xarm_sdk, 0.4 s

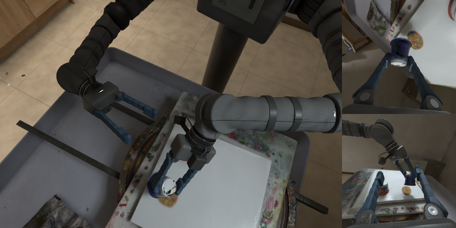R 659 27 374, -3 100 0, 95 2 32, 96. L 731 175 299, 67 -3 -75, -52 70 -49, 49. Camera 798 213 887, -37 -24 -90, -60 80 3
right.set_servo_cartesian([658.7, 27.3, 374.2, 90.0, -71.6, -178.5])
right.set_gripper_position(658)
left.set_servo_cartesian([731.2, 174.7, 298.6, -146.5, 26.6, -126.8])
left.set_gripper_position(334)

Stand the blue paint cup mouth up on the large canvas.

right.set_servo_cartesian([657.0, 36.6, 376.5, 48.3, -76.2, -137.8])
left.set_servo_cartesian([713.4, 170.7, 331.1, -135.4, 9.2, -120.2])
left.set_gripper_position(318)
